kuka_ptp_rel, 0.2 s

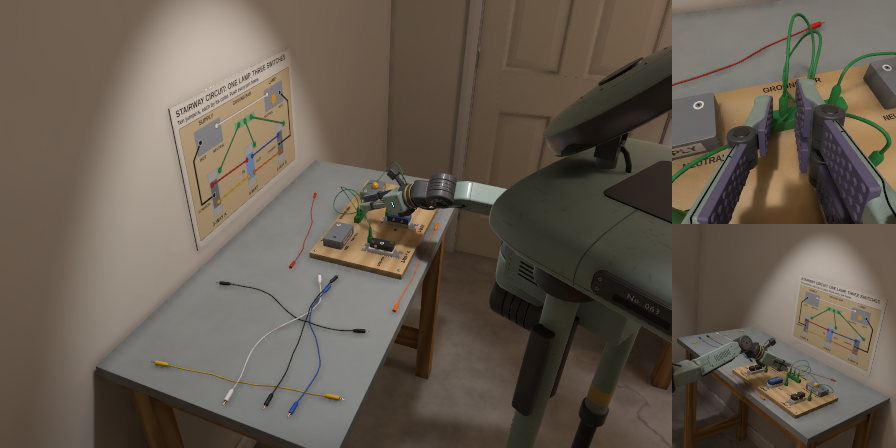R joints 83 84 -83 126 -125 45 40, 800 -78 85, 85 24 -46, 27 -96 0, 17. Torso joints 618. Base. Camera -180 715 823, 69 -48 -54, -58 -81 -2

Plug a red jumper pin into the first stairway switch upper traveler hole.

PTP_REL {A1 -1.36, A2 7.02, A3 3.51, A4 -2.24, A5 12.17, A6 4.28, A7 -2.75}
